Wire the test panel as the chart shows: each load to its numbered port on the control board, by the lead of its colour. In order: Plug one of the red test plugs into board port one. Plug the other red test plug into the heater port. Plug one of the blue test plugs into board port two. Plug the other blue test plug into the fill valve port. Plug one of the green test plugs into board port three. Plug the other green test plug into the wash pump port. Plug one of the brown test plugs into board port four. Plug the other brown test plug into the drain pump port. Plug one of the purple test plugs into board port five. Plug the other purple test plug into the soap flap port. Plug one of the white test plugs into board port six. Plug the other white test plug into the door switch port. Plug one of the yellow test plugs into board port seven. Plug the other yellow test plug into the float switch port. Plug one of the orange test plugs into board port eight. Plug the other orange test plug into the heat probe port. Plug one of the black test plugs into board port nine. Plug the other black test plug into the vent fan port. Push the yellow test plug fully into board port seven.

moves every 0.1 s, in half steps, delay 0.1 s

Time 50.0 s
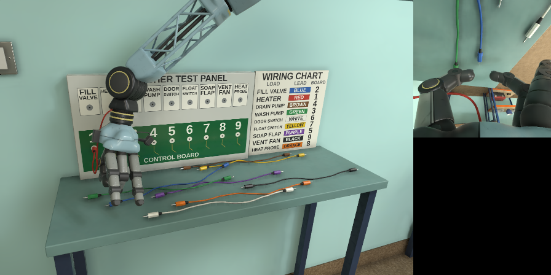C520 R438598416485595475560488421030t500472658i530621660m500525660r470625657e539459430

hold
R500500500
Ri500502498
hold
hold
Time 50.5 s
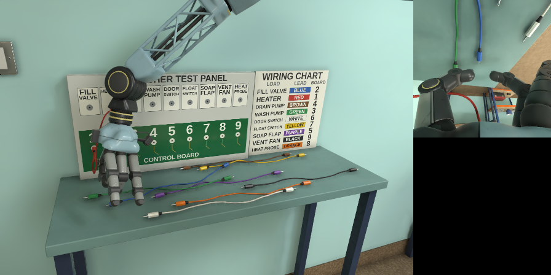C520 R438598416485595475560488421030t500473658i530623659m500525660r470625657e539459430

Ri500502498
R504508502496500505500t500503500m500496500
R508520505493502511500t500504498i500501499m500493497r500498502
R516536511489504521500t500501500i500502498m500499500r500500501
R518542514487504527500t500501499m500498499
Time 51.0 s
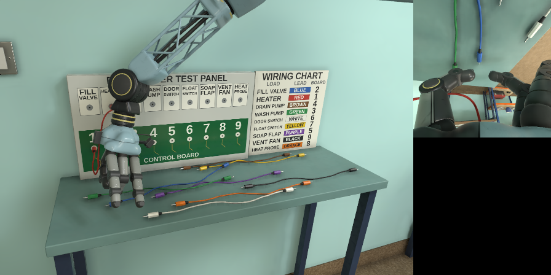C520 R438601416480594472560489420023t500475658i530622659m500521659r470624657e544463435

R518540514485504526500t500506497i500499500m500491496r500495504
R514534510488504519500t500501500i500503497m500500501r500500499
R507528503493502511500i500505496r500504496
R503524501t500499502m500502503r500506494
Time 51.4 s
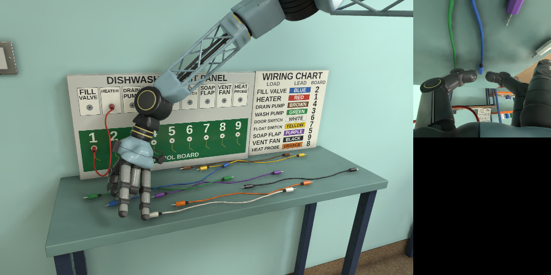C520 R441608418465587465559491420017t500478657i530619662m500518658r470619662e555474445

R500516500t500504501i500504496m500496501
R500510500t500505500
R502510499t500505501m500495500
Rm500495500
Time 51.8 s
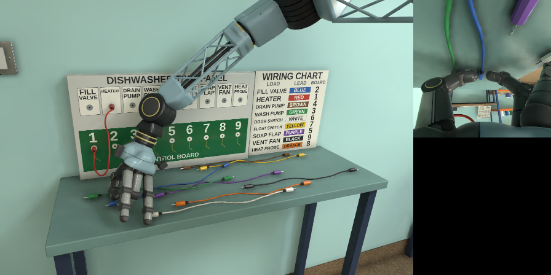C520 R441610418463586464559492420012t500481657i530625656m500516660r470619662e555476445

Rt500502501m500495500
Rt500502501m500499500
Rt500501499i500498502m500495497r500505496
Ri500496504r500503497
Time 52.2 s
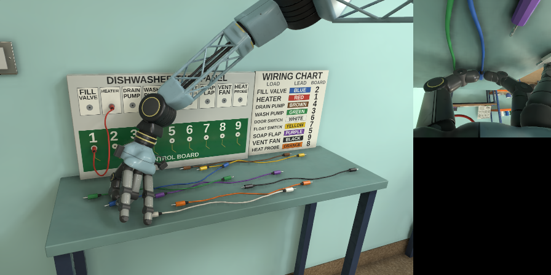C520 R441610419463586464559492420007t500483657i530625656m500513661r470619662e555476445

Rt500501500i500494505m500494497r500502498
Ri500494505m500495498r500501499
Rt500502500r500502498
Ri500494505r500502498
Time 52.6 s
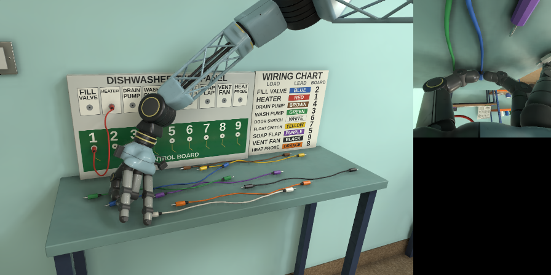C520 R441610418464586464559491420006t500482656i530624658m500512660r470618663e555476445

hold
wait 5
R502502499
R502496499
R502484499
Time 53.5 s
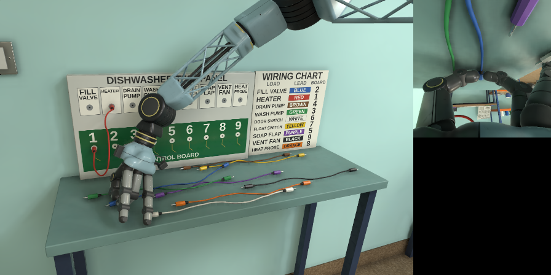C520 R441610418464586464559491420006t500482657i530622659m500512660r470616665e555476445

R500468500
R500452500t500503499i500497503
R500444500t500504499i500496503m500495498r500503497
R500460500t500504498i500495503m500494497r500502499
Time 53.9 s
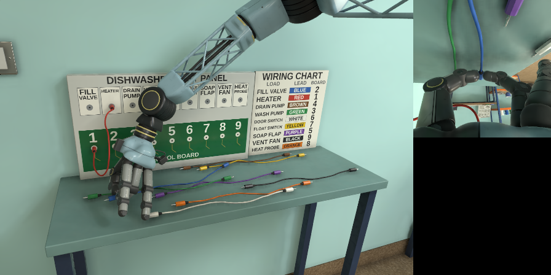C520 R441603418464586464559492420006t500482657i530618663m500512660r470616665e556468446

Rt500505498i500497502m500493497r500501499
Ri500494504m500492496r500500499
Rt500506497i500492505m500491495r500497502
Ri500492505m500490495r500493505
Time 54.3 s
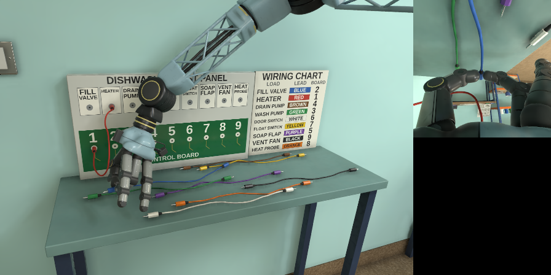C520 R441600418464586464559491420006t500483657i530611667m500512660r470615665e557467446

Rt500507497i500493504m500489495r500492505
R501500502t500507496i500493504m500488494r500492505
Rt500508496i500493504m500487493r500494504
Rt500509495i500494503r500493504
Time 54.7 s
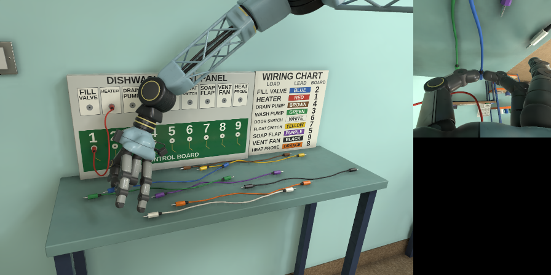C520 R441600418464586464559491420005t500483658i530602673m500512661r470606671e557467446

hold
Ri500496502
Rr500496502
R503498498
R507498493500502500500
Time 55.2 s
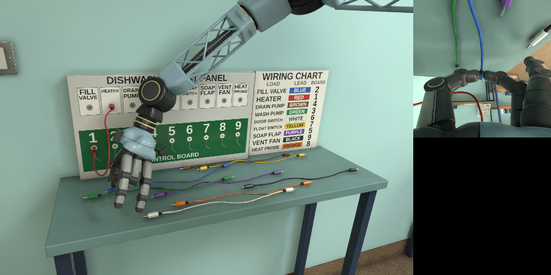C520 R441599418464586464559491420005t500483658i530596676m500512661r470599675e557467446

R517496482500508500500
R528492473499514498500i500499500r500498501
R543484471498524497500t500509495m500485492
R559476474497538495500t500511494m500483490
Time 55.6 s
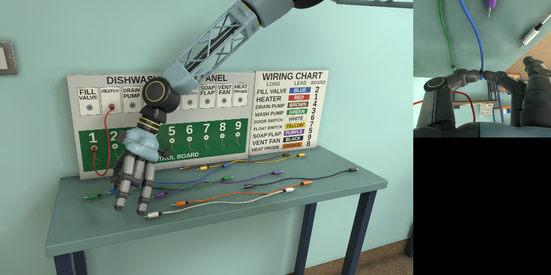C520 R445598414462586466553491415005t500483658i530594676m500512661r470597676e558458445

R574468489495550496500t500513493m500480488r500499500
R581460505494560494500t500514492i500501500m500479487
R589456522491568494500t500515491i500502499m500477485r500501499
R590454531491574494500i500503499r500502499
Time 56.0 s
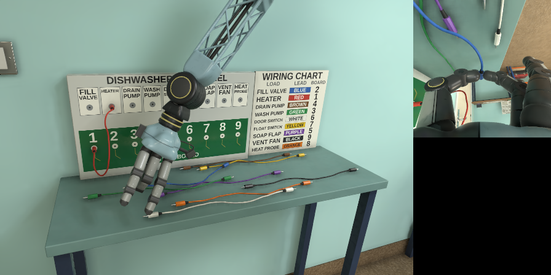C520 R461591414454586480516486402005t500484658i530595676m500512661r470595676e560434438

R592454537491578496500m500476484r500503499
R589454541492578498500t500515490i500502499m500475483r500502499e516410454
R579460547492574498500t500516490m500474483e517430463
R561470559493568500500e508450467
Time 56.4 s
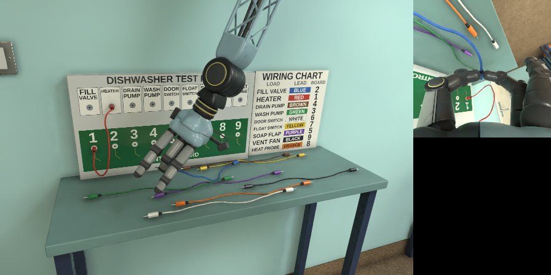C520 R480582422450587501461479411005t500484658i530598675m500512661r470598675e564415429

R533484571496560500500t500517489i500499500m500473481r500499500e495470473
R508498585497552499500
R486508594497544499500t500517488i500498501m500472480r500498501
R464516593499536498500
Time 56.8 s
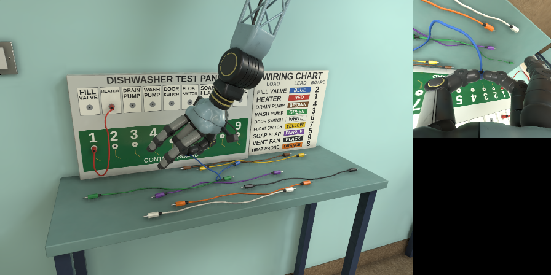C520 R486579439454587519427475436005t500484658i530597675m500512662r470597675e562412425

R443518578502528499500
R425516554502522499500
R411514528502516499500
R396510504
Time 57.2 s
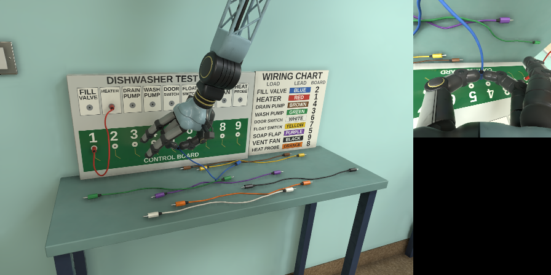C520 R474582454459587527416475452005t500484658i530596676m500512662r470596676e547418417

R388508483502502499500
R384506474
R389508471
R400508476
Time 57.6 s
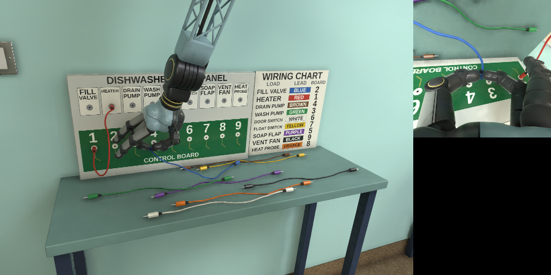C520 R452584452461587528414476454005t500484658i530596676m500512662r470596676e529425399

R418508483
R439506489
R459504495501500502500
R476504499t500515490i500498501m500476484r500497501
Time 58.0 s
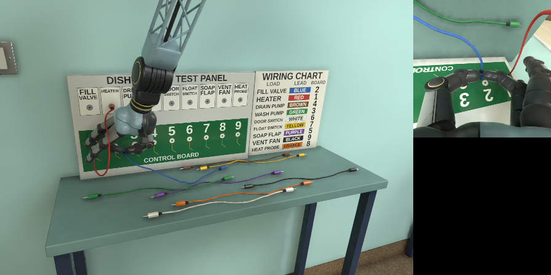C520 R436586449461587529414477454005t500484658i530596676m500512662r470596676e520433388

R487502501t500512493i500494502m500480487r500494502
Rt500509495i500495502m500484491r500495502
Ri500499501r500499501
Ri500502500r500502500
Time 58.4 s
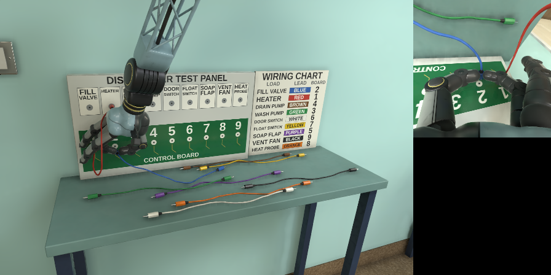C520 R434586449460587529414476454005t500483659i530591678m500511662r470591678e519434387

hold
hold
R500498504i500501499r500501499
R500496512501500502500
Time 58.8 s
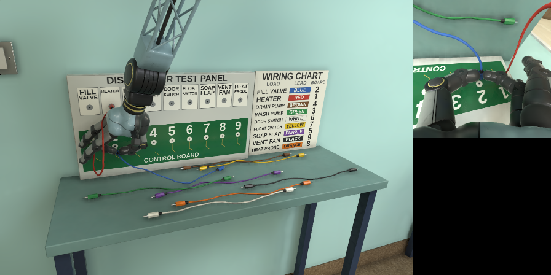C520 R434586449460587529414476454005t500483659i530593677m500511662r470593677e519434387

R501496516
R498496515503500501500
R495498515
R493502511
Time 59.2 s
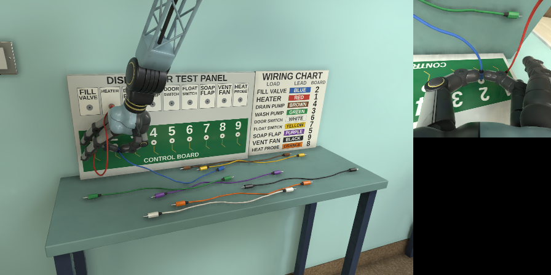C520 R433586452460586530415476454005t500483659i530594676m500511662r470594676e519435388

R496502512
R498502508
R497498507
R494498506t500511494m500482489r500501500
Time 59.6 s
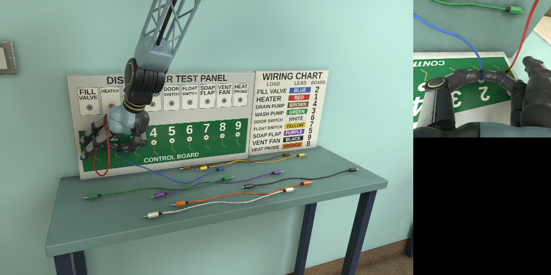C520 R433586454460586530415476454005t500483659i530594676m500511662r470594676e519436389

R491496508t500513493m500479487
R489496509t500514492m500477485
R490496511t500516490m500475483
Rt500518488m500473480
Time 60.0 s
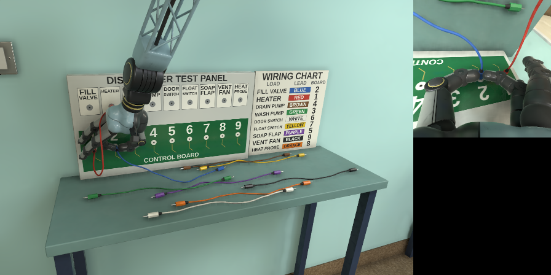C520 R431586455460586530414477454005t500483659i530594676m500511662r470595676e518437388

R494496509t500519488m500472480
hold
hold
hold
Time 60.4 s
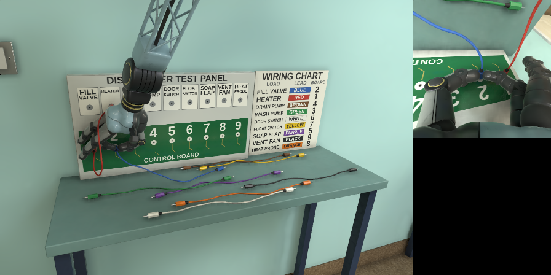C520 R431586455460586531414477454005t500483659i530594676m500511662r470595676e518437388

R497498507t500517489m500474482
R498498504t500508496m500487493
R499498498t500499500m500499500
R500500493501500502500m500501500
R502506485t500499500
R504512476501500502500t500504498i500530481m500494496r500529481
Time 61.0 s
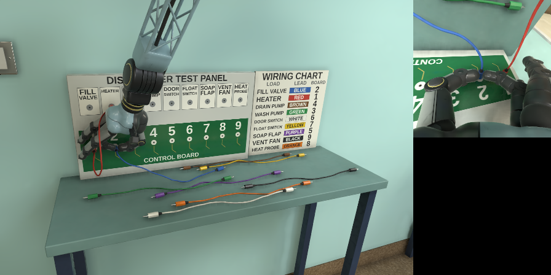C520 R432586453459585532415476454006t500482659i530594676m500512662r470595676e518436388

R503512479503500501500t500506497i500527484m500491495r500526484
R503510486503500501500i500517489r500516489
R500506496t500504498i500499501m500495498r500499501
R500504500t500504498i500497502m500495498r500495503
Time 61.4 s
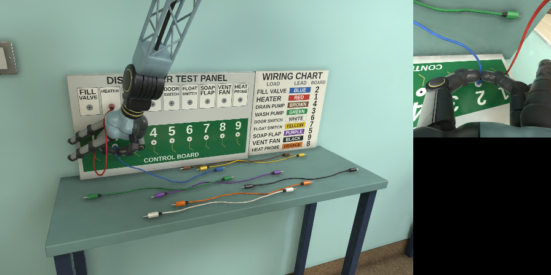C520 R432588450458585533415476453000t500485658i530618663m500507659r470618663e517437387

R499500503t500503498i500497502m500496498r500496503
R500498504
R500498507t500504498m500495498r500501500
R497496511i500498501m500494497r500499501
